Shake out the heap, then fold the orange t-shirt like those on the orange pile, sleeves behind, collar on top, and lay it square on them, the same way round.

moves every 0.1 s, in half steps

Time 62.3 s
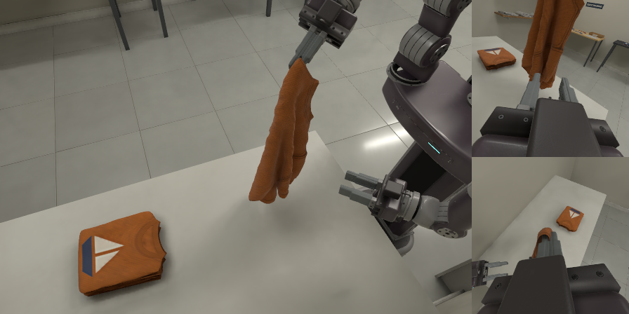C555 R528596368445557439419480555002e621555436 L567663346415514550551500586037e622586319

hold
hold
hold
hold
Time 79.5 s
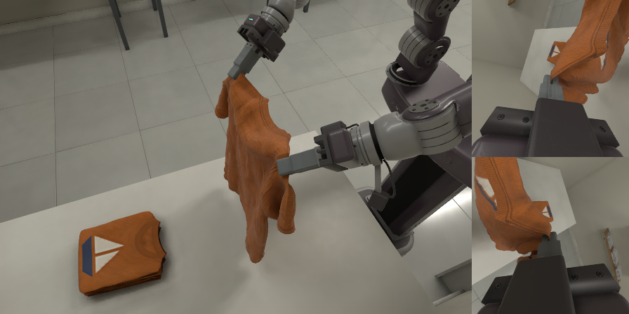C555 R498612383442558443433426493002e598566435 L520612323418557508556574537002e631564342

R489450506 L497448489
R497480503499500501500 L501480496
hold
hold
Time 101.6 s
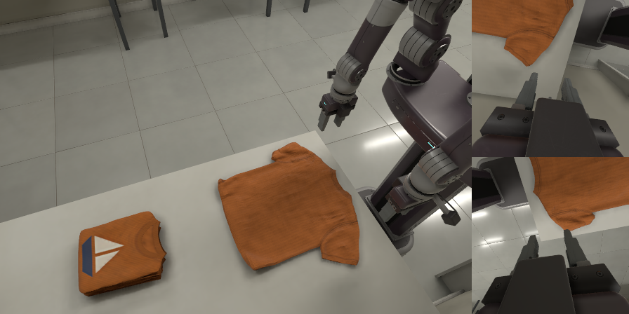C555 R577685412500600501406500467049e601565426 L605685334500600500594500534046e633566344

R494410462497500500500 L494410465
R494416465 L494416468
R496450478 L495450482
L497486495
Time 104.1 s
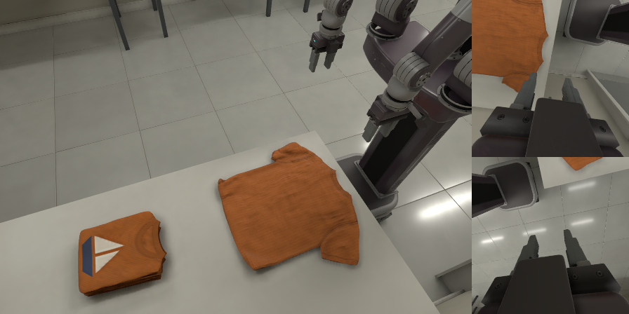C555 R574671468500600499406500467049e611559489 L602671390500600499594500533049e642559406

B499495502
B500496507
B500492513
B500486520
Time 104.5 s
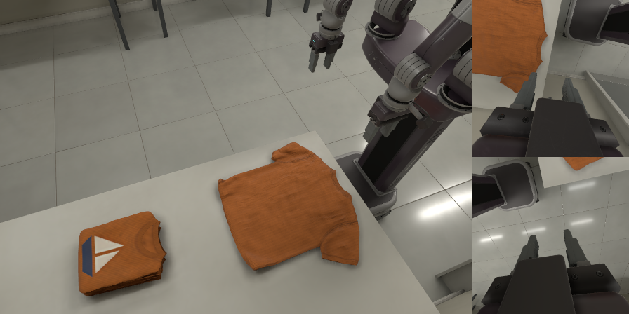C555 R574671467500600500406500465049e610559491 L603672389500600500594500535049e643559408

B501481527
B501477535
B501473541
B501469546
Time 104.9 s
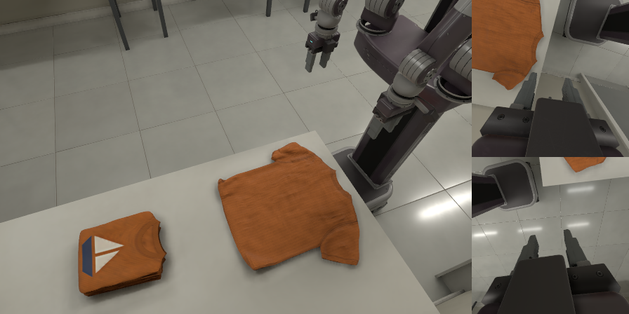C555 R570671467500600500410500456049e604559494 L607671393500600500589500545049e645559415

B502466551
B502462557
B502459562
B502455567
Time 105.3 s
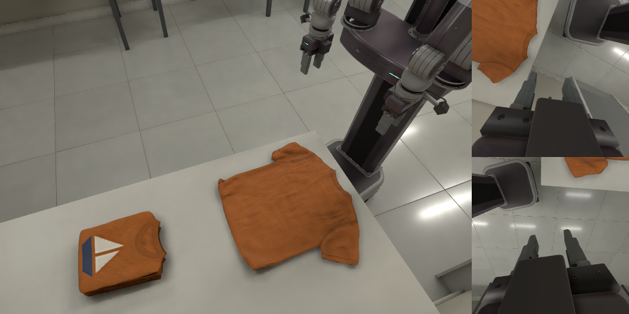C555 R565671465500600500419500441049e593559498 L614671399500600500580500559049e648559427

B503453570
B504450574
B504449576
B504447580
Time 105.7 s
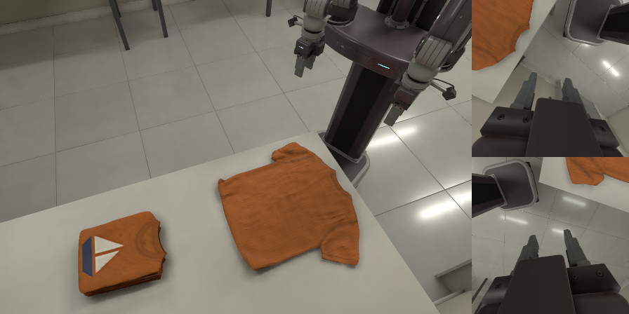C555 R559671462500600500435500424049e579559500 L621671408500600500565500576049e648559443

B504447580
B504445583
B504444584
B504443584
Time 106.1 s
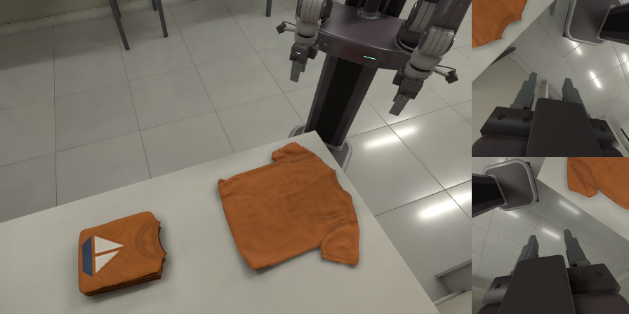C555 R553671457500600500456500410049e563559498 L627671420500600500544500590049e644559460

B504445582
B504446582
B504447580
B504448578
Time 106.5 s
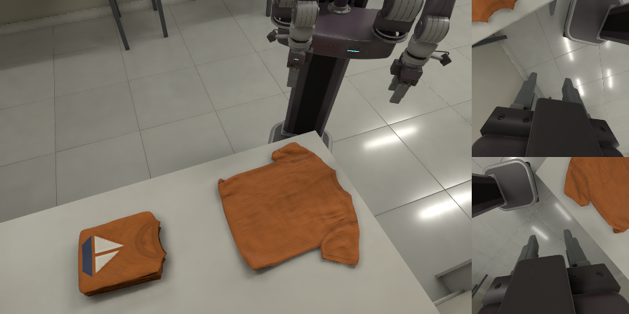C555 R548671450500600500480500402049e547559493 L629671433500600500520500598049e635559476

B504450575
B503452572
B503454568
B502457564
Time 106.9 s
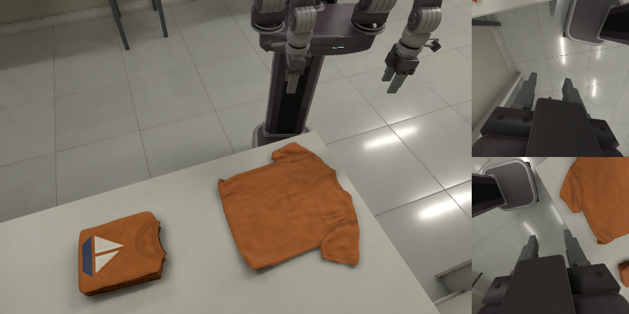C555 R545671443500600500502500400049e535559485 L628671445500600500498500600049e625559488

B502460559
B502463555
B502468549
B501472543
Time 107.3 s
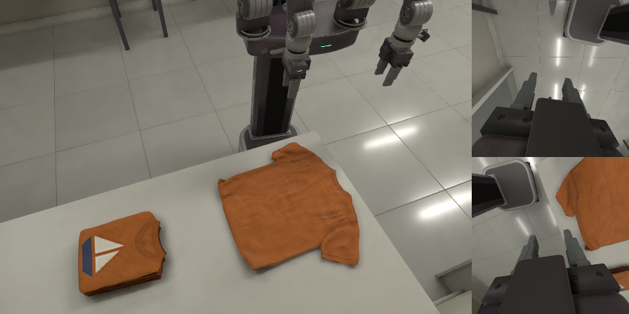C555 R544671437500600500519500402049e528559477 L625671453501600500481500598049e615559495

B501475537
B501480530
B500484524
B500488517
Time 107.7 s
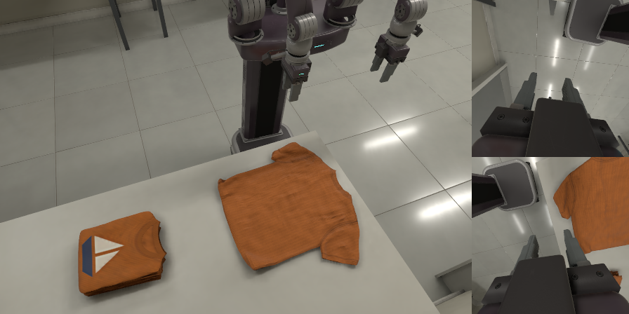C555 R544672434500600500528500404049e524559472 L623671457501600500472500596049e609559499

B500493511
B500497504
B502493500
B505483500
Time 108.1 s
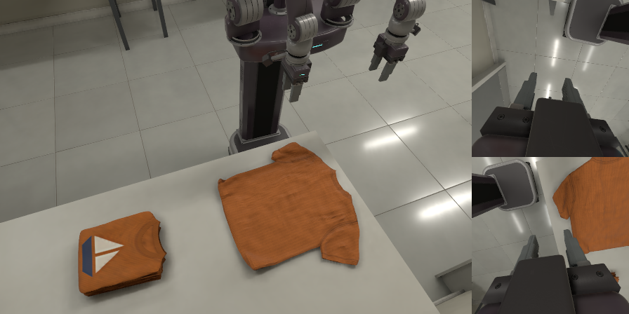C555 R544671433500600500530500405049e522559470 L623671458500600500470500595049e607559498

B508472500
B510462500
B513453499
B515446499
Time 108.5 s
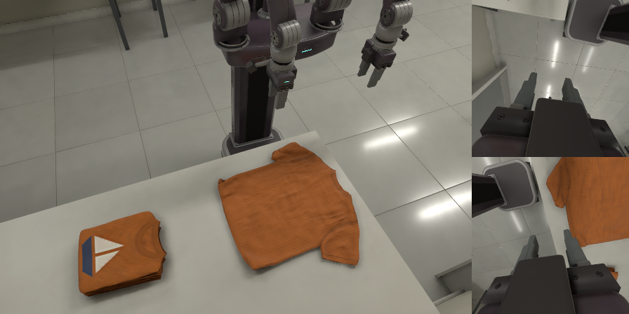C555 R532671426500600500530500405049e508559461 L611671451500600500470500595049e593559490

B516441500
B517439500
B517438499
B517439499
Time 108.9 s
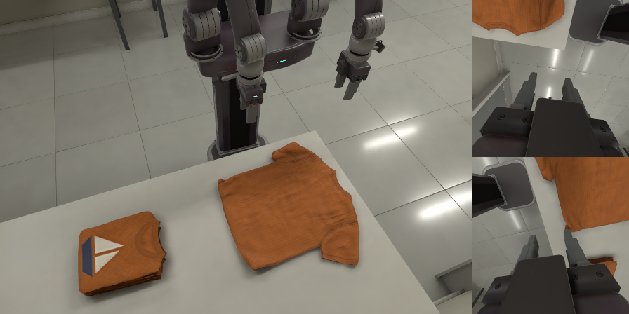C555 R506671409500600500530500404049e485559446 L585671434500600500470500595049e570559474

B516443500
B514449500
B512455500
B510465500
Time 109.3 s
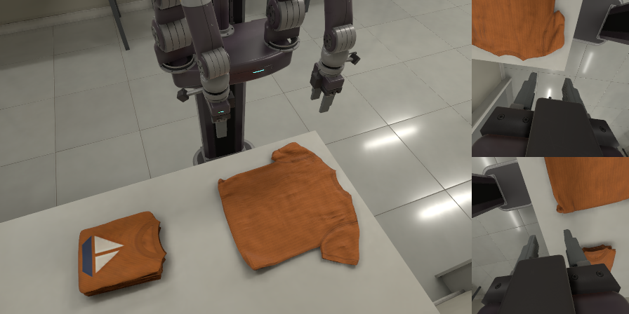C555 R485672396500600500530500404049e465559434 L564671420501600500470500595049e550559462

B507475500
B504486500
hold
hold
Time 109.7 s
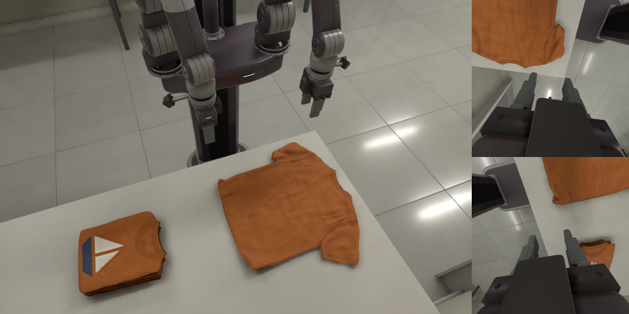C555 R479672392500600500530500404049e459559430 L558671416501600500470500595049e544559458

hold
hold
hold
hold
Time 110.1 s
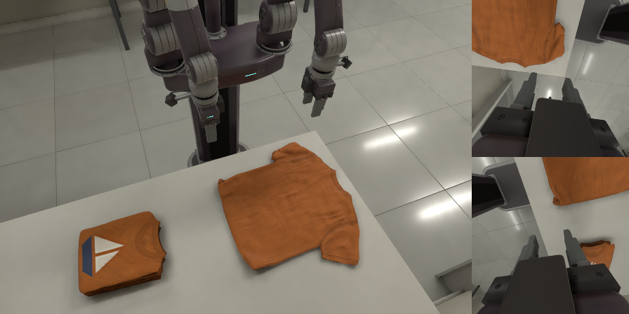C555 R480671392500600500530500404049e459559429 L559671417500600500470500595049e544559458

B501497506
B504490517
B508482530
B512475542
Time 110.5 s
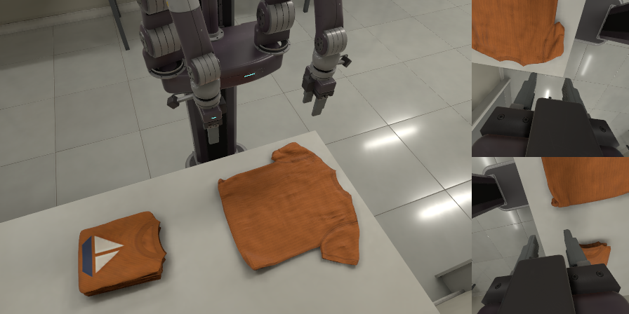C555 R482671390500600499534500406049e458559425 L559671419500600500465500594049e542559458

B515469552
B517465560
B518462567
B520458572
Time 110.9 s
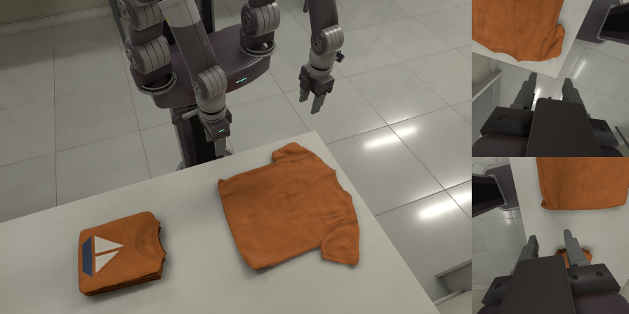C555 R487671378500600500551500414049e458559410 L558671420500600500449500586049e534559457

B521457575
B522457575
B521458573
B519461567
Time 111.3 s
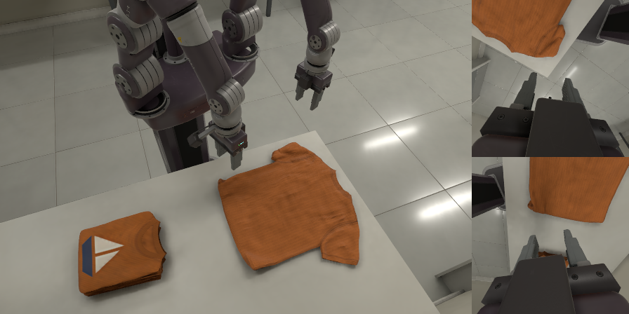C555 R496671366500600500569500427049e461559391 L556671423500600500431500572049e525559453

B517465560
B515470552
B511477541
B508482530
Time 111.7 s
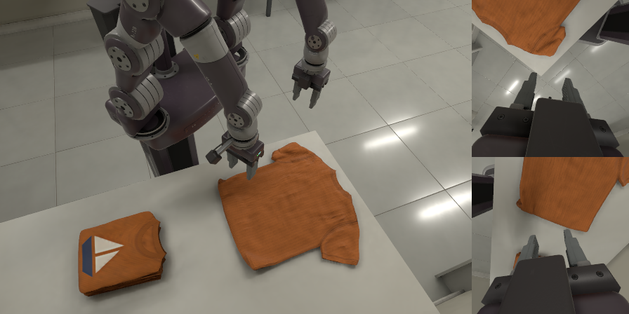C555 R505672359500600500580500439049e466559378 L554671425500600501420500560049e519559450

B504490517
hold
hold
hold
